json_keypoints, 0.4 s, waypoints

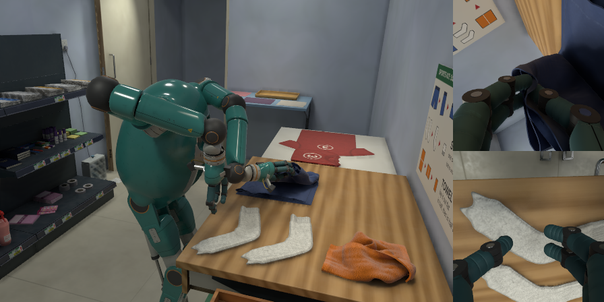R 332 -439 977, 0 18 -98, 1 98 18, 34, tips 0 -26 145, 12 25 146, -12 25 146. L 502 -82 963, 73 67 -13, -45 33 -83, 0, tips 0 8 146, 12 -4 146, -12 -6 147. Base. Camera 616 -1359 1476, -26 91 -33, 96 28 3
{"right": {"points": [331.5, -460.5, 1095.3, 331.5, -465.6, 972.5, 331.8, -412.8, 982.0], "thumb": [0.0, -26.0, 145.2], "index": [11.5, 24.8, 146.1], "middle": [-11.5, 24.8, 146.2]}, "left": {"points": [414.9, -162.1, 979.2, 497.9, -78.3, 954.9, 507.0, -84.9, 971.4], "thumb": [0.0, 7.6, 145.5], "index": [11.5, -4.1, 146.4], "middle": [-11.5, -6.3, 147.1]}, "base": [0.0, 0.0, 0.000]}

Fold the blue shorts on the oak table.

{"right": {"points": [331.5, -460.6, 1095.3, 331.5, -465.5, 972.5, 331.7, -412.9, 982.0], "thumb": [0.0, -26.0, 145.3], "index": [11.5, 24.6, 146.1], "middle": [-11.5, 24.6, 146.2]}, "left": {"points": [415.5, -161.2, 983.1, 497.4, -75.6, 961.2, 509.2, -86.0, 974.1], "thumb": [0.0, -18.3, 129.8], "index": [11.5, 15.2, 135.6], "middle": [-11.5, 15.6, 135.6]}, "base": [0.0, 0.1, 0.000]}
